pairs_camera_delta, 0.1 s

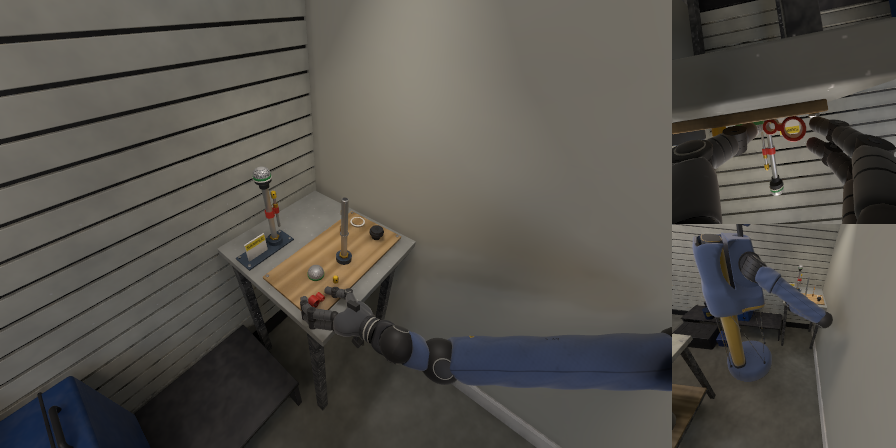R -51 215 778, -71 -20 68, -70 28 -65, 66, tips 0 -46 176, 15 42 177, -15 42 178. Base. Head 11 40. Camera 1463, 0 -76 -65

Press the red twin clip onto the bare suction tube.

position x=+0 y=-2 z=-1 rotation rx=-0.4 ry=+0.1 rz=+0.1 grip=+6 thumb thumb_x=+0 thumb_y=-5 thumb_z=+1 index index_x=+0 index_y=+0 index_z=+0 middle middle_x=+0 middle_y=+0 middle_z=+0 | base forward=+0 left=+0 turn_left=+0.0
